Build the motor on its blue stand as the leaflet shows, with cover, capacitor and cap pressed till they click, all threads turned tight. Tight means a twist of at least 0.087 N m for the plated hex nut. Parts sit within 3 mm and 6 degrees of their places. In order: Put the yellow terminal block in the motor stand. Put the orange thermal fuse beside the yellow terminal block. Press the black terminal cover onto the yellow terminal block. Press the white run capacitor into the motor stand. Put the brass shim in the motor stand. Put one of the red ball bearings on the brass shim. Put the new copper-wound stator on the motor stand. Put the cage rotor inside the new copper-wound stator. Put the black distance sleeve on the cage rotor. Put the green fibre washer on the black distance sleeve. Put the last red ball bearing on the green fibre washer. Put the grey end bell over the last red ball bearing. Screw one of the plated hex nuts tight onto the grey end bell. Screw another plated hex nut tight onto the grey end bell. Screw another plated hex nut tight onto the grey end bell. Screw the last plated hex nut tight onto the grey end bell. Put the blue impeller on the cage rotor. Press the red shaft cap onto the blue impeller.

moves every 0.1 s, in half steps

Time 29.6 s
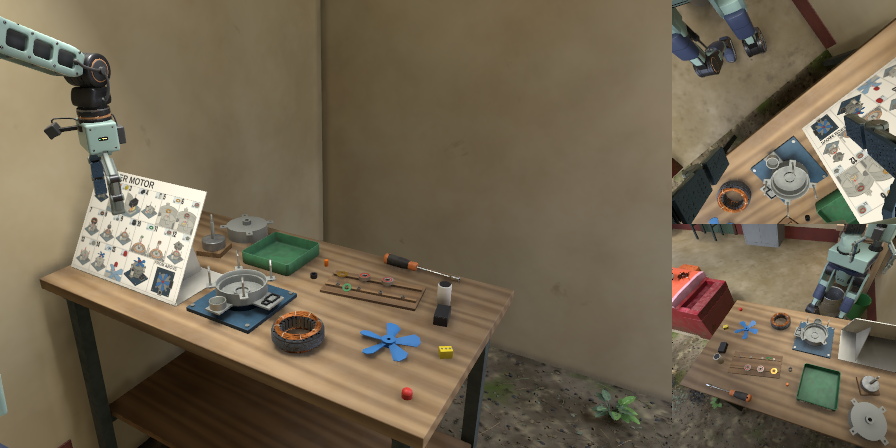C523 R373603527500600501443500582138e343508448

hold
B503499500
B511497500
B521494500
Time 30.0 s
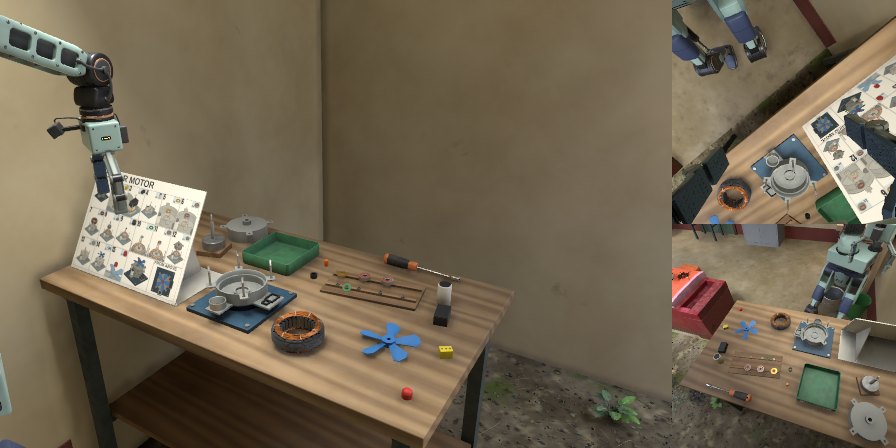C523 R376603528501600501443500582138e345508448

B532490500
B541487500
B548486501
B555484501
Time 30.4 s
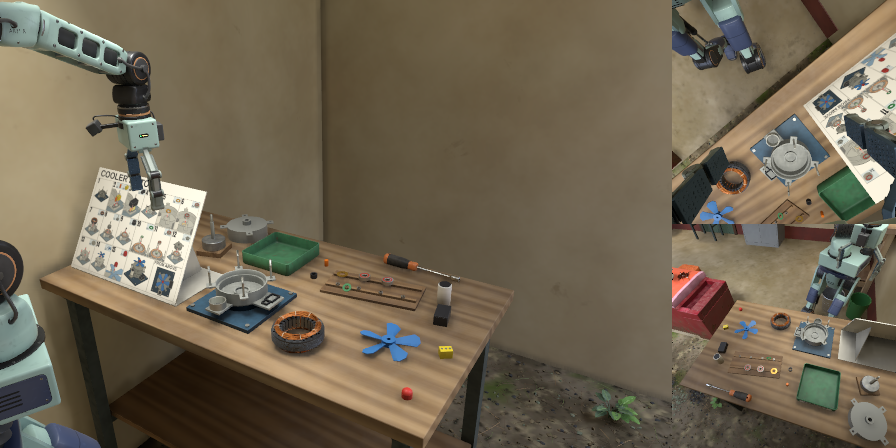C523 R395603534500600501443500582138e362508454

B560482500
B563481500
B562482501
B562482501
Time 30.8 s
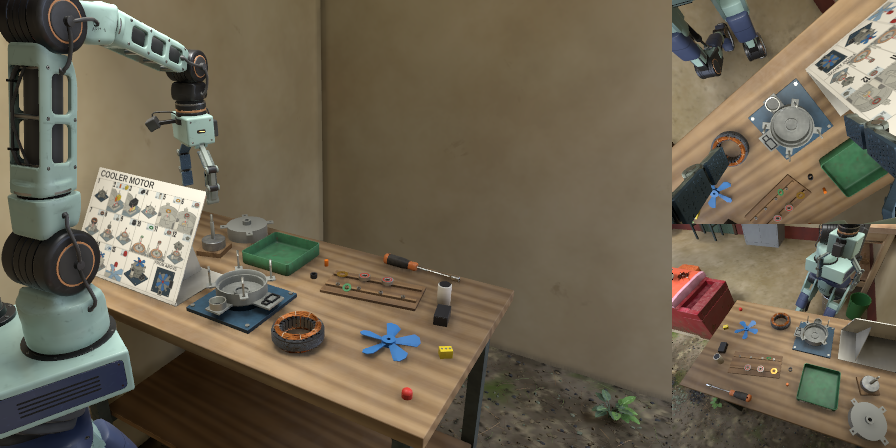C523 R422603543500600501443500582138e389508463

B559482500
B554484500
B547486500
B541488501
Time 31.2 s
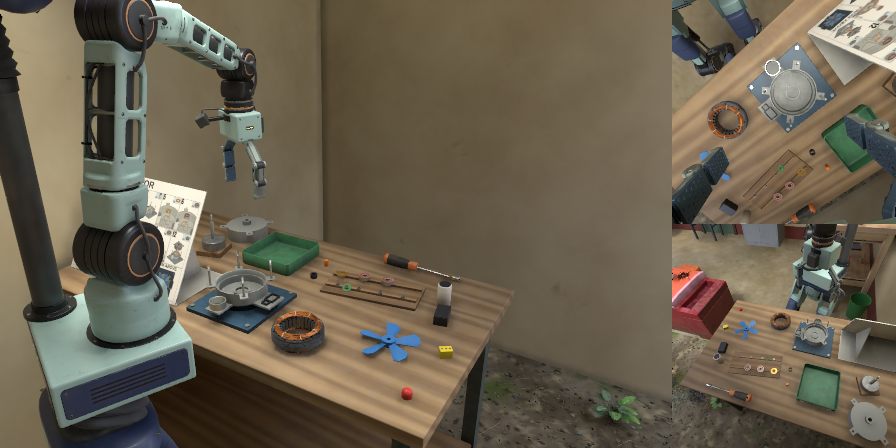C523 R445603551500600501443500582138e413508471

B532490500
B522493500
B512497500
hold
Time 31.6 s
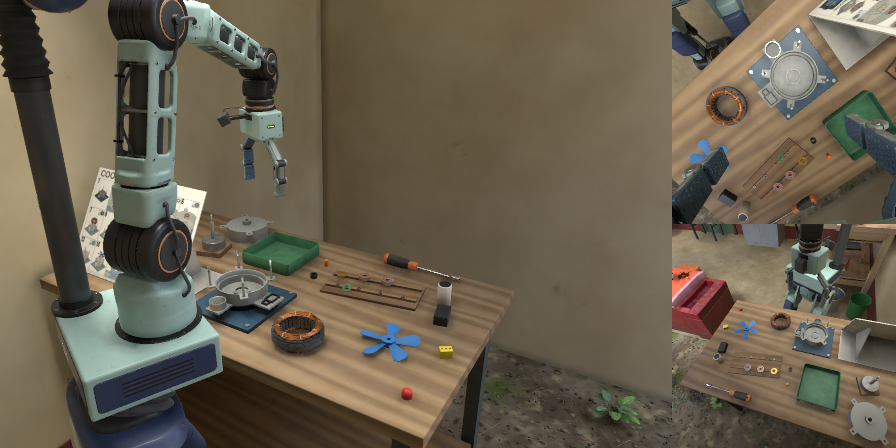C523 R454603553500600501443499582138e423508474

hold
hold
hold
hold
hold
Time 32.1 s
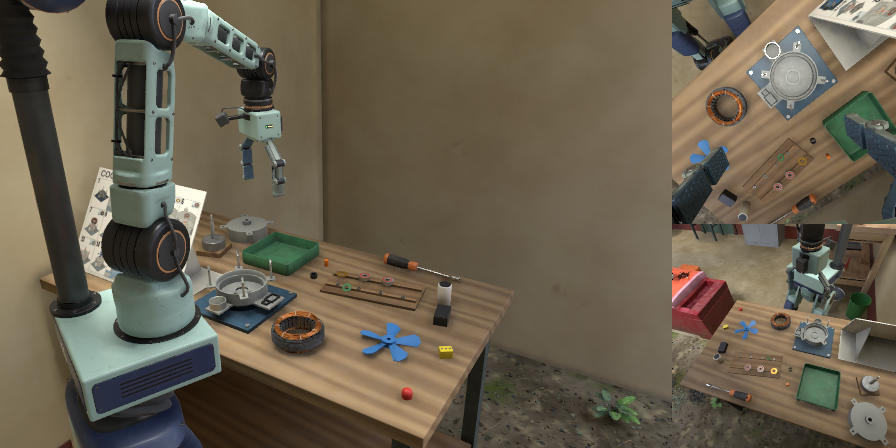C523 R453603553500600501443500582138e423508474

R520502489500494500500
R543508477500488500460
R570524463500482500460
R587540456500476500460
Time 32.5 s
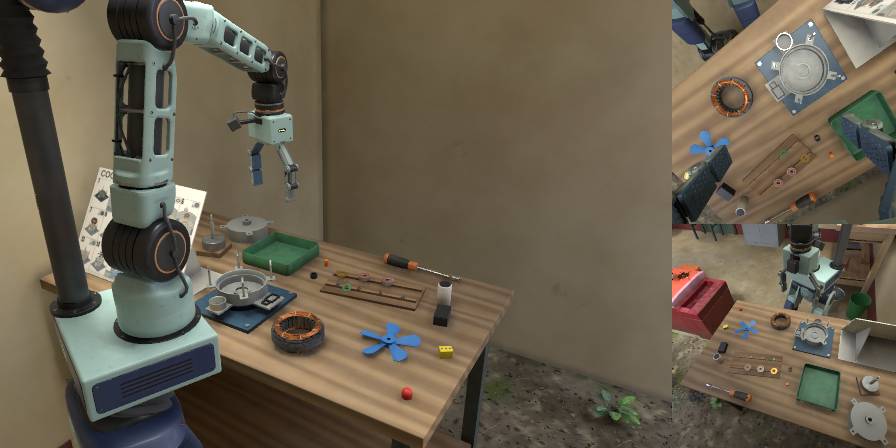C523 R462606549500600501436500577127e424508474

R596550450500472500460
R600554448500472500460
R597556449500472500460
R594556449498474499460
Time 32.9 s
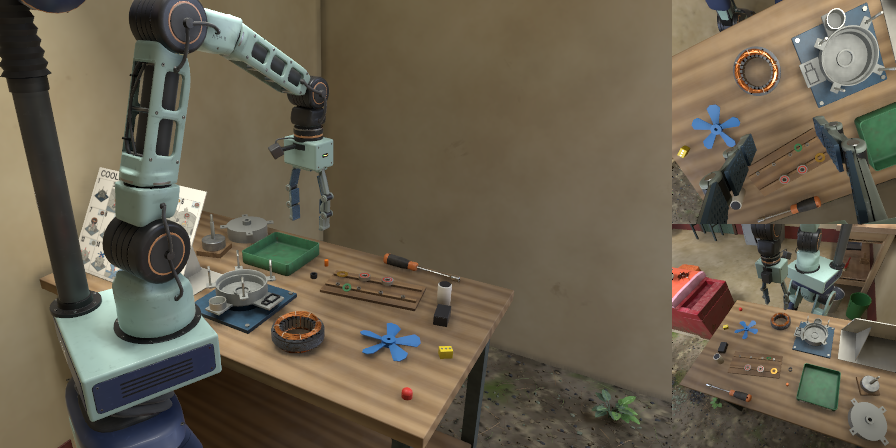C523 R483618538499600501421499562070e432510477

R596556450500474497474
R598558451501472498500
R595558452501472498500
R593560451500472497500
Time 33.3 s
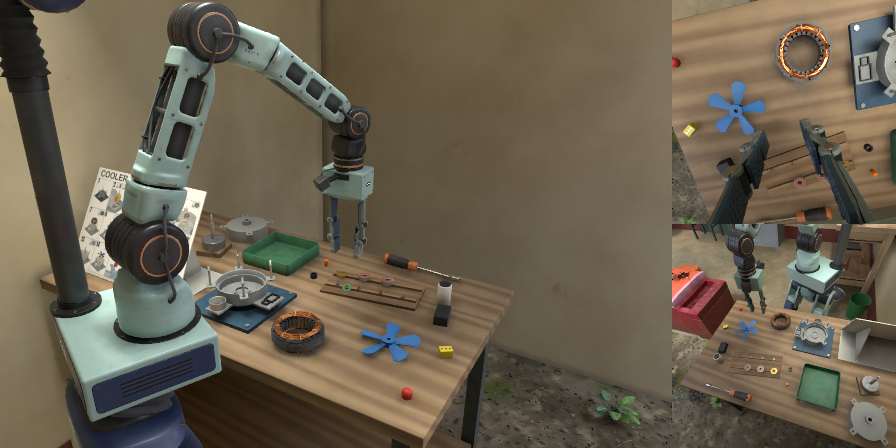C523 R504630527499600501410499544044e445515482

R593560451500474497500
R595560452501474498500
R596560450501472498500
R593562451500472497500
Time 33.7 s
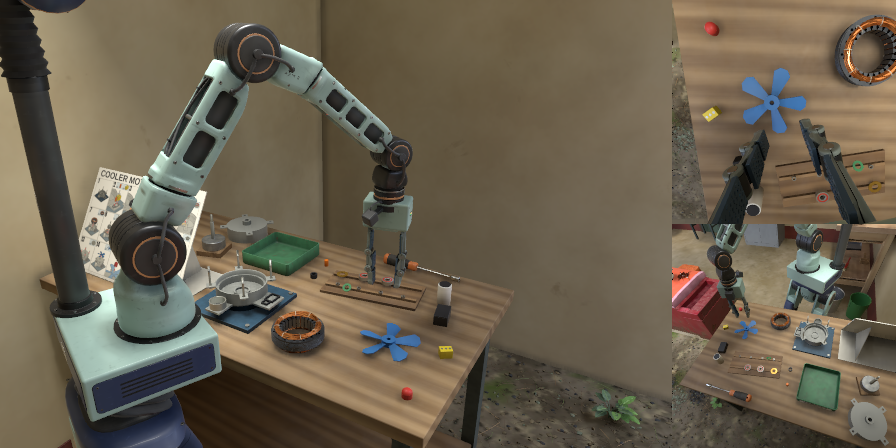C523 R525644516499600501403499525044e461523484

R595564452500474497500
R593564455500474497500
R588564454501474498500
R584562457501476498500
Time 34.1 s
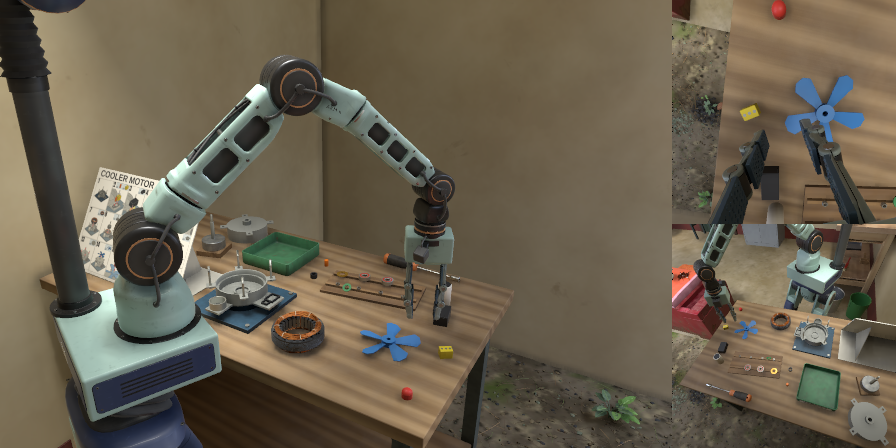C523 R543656506500600500400500507044e479536482

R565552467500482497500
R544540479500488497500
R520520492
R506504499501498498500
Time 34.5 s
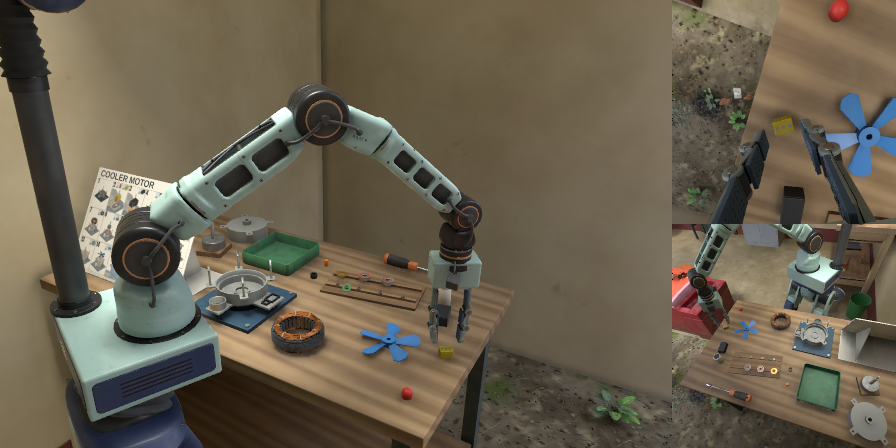C523 R556667499500600500400500495044e488546479

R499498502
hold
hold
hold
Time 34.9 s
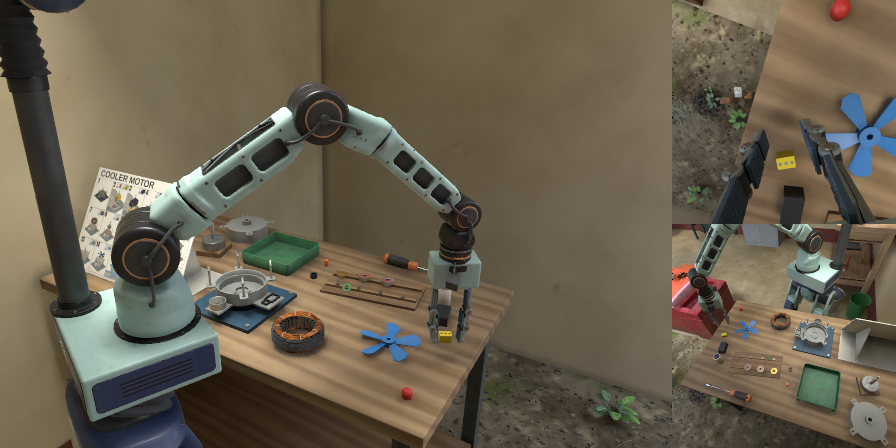C523 R556667499500600500400500495044e488546479

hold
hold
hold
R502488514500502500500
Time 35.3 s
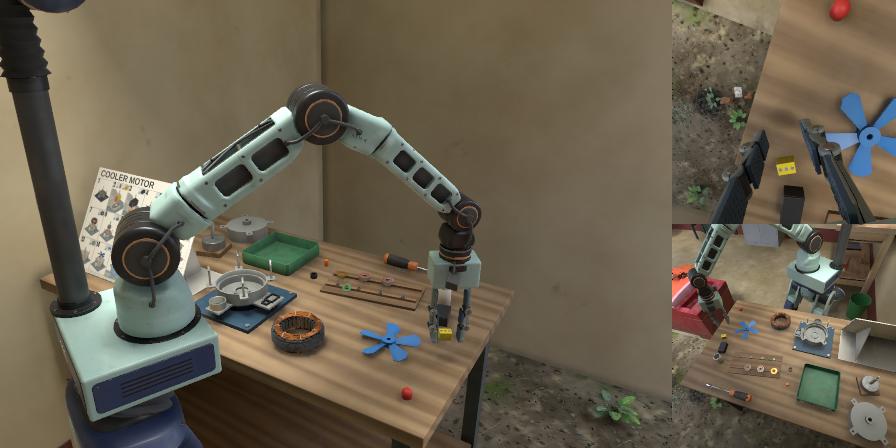C523 R556667499500600500400500495044e488546479

R505480531500504500500
R510486556500506500500
R511500574500510500500
R510512566500508500500
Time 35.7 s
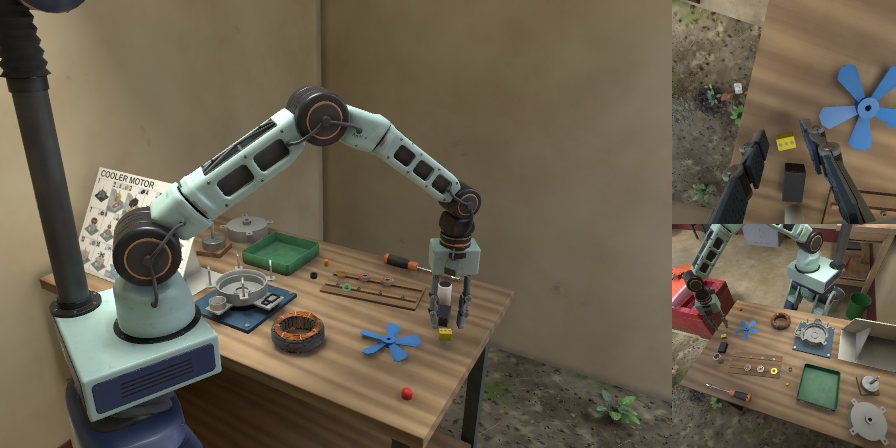C523 R558664508500600501400500499044e488548485

R507518542500506500500
R503514517
hold
R500500500
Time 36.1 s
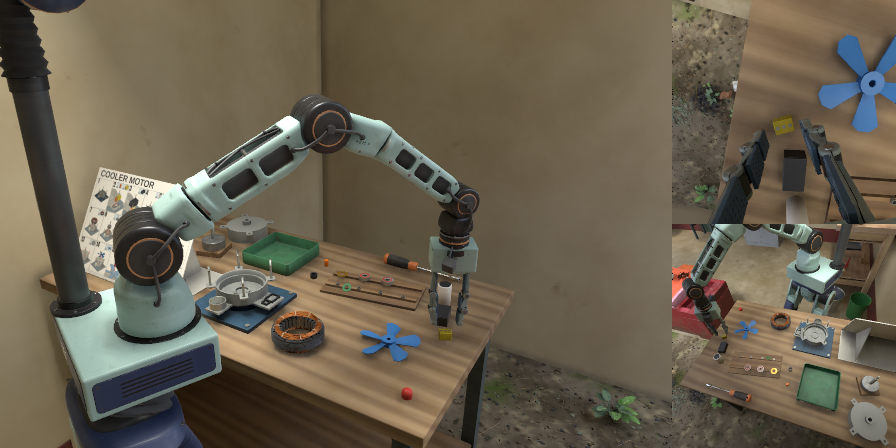C523 R559667516500600500400500503044e489552488

hold
R500502500
R500512500
R500524500
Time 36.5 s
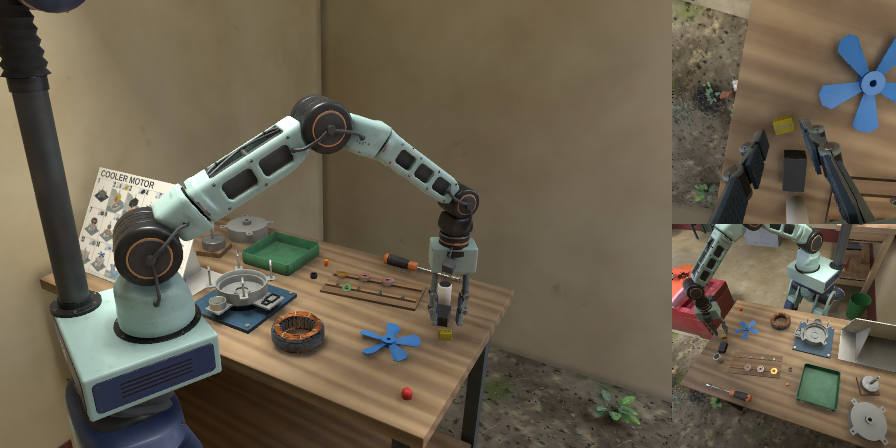C523 R559668516500600501400500502044e489553488

R501530498498500499500
R500526500
R500520500
R500514500
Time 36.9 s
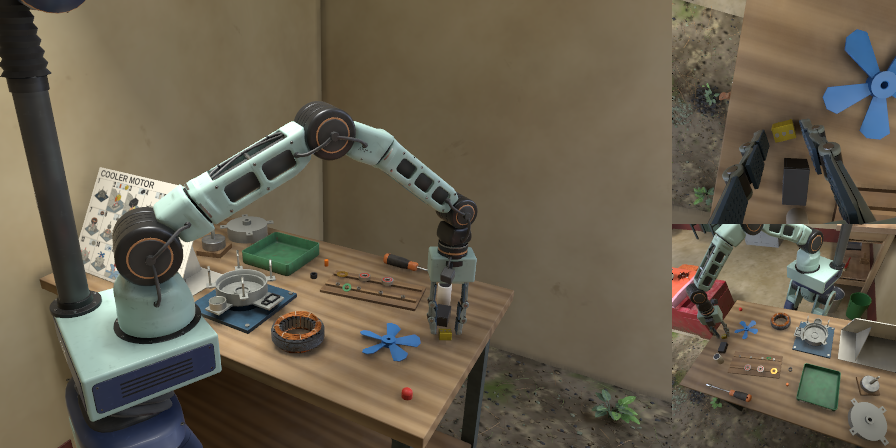C523 R559674516501600500400501502044e490556489

R500508500
R500504500
hold
R500500500500500500478
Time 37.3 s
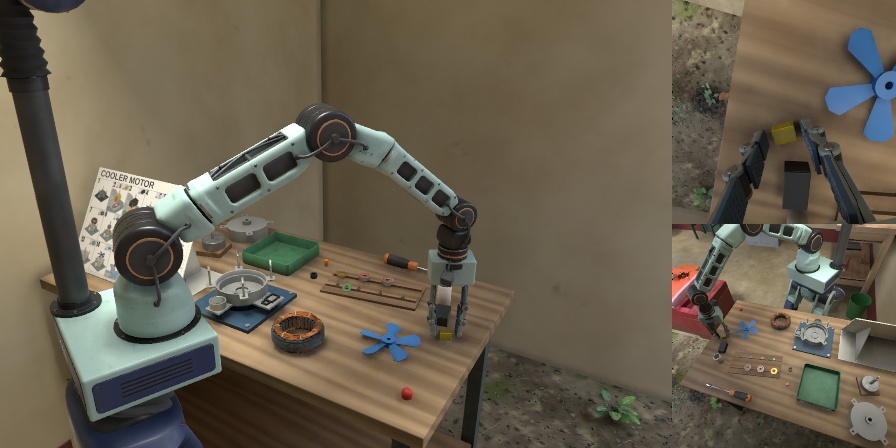C523 R559675516501600500400501502044e491556489

hold
hold
hold
hold
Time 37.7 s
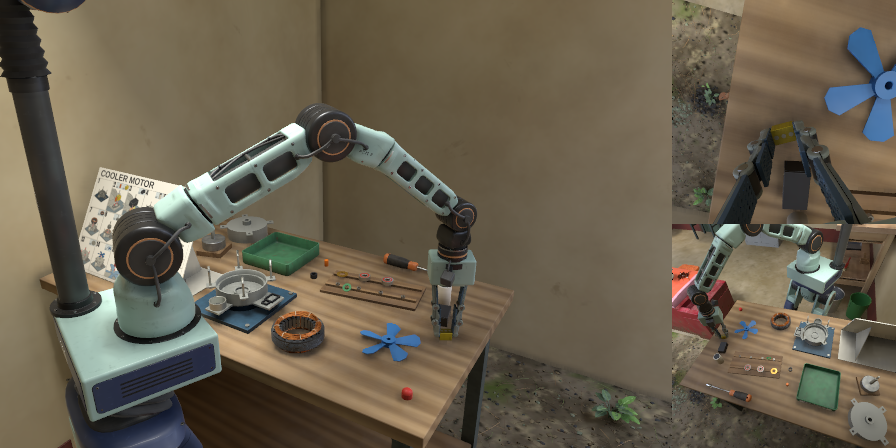C523 R559675516501600500400501502027e491556489

hold
R500500500500500500494
hold
hold
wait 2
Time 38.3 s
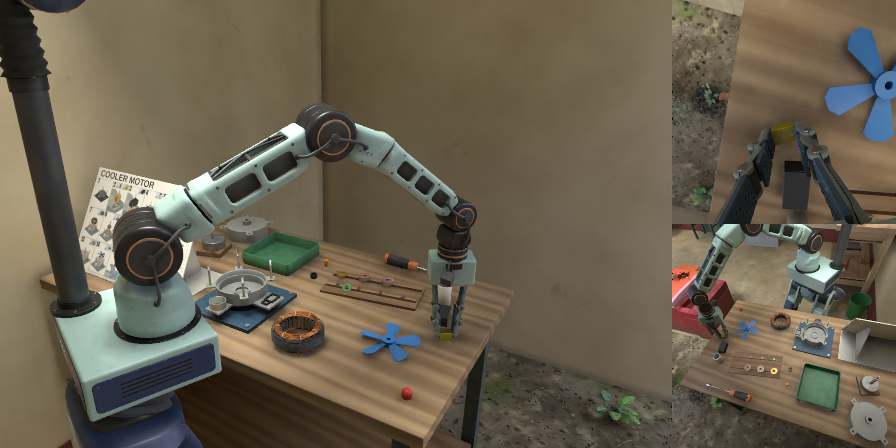C523 R559675516501600500400501502027e491556489

R497476500
R490450503500498500500
R460432511500488500500
R427430520500478500500
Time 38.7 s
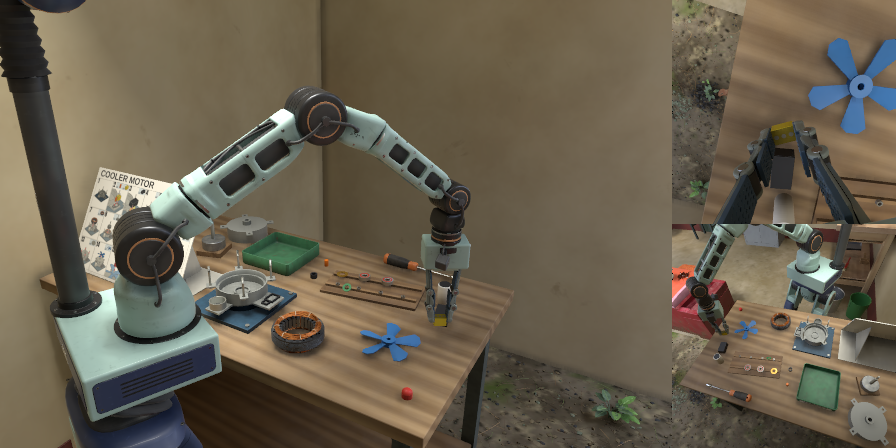C523 R553664518501600500400501496027e486548488

R401440526499472502500
R388456531499466502500e432430503
R382470532499464502500e432436503
R379478532500466503500e437446500
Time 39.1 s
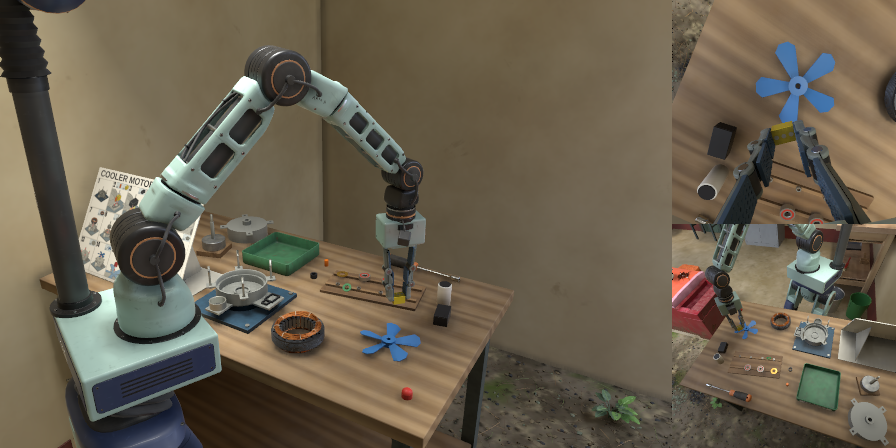C523 R528655525502600500404502471027e471531488

R382484532500466503500
R379488532499464502500
R378490534499464502500
R379492533499464502500
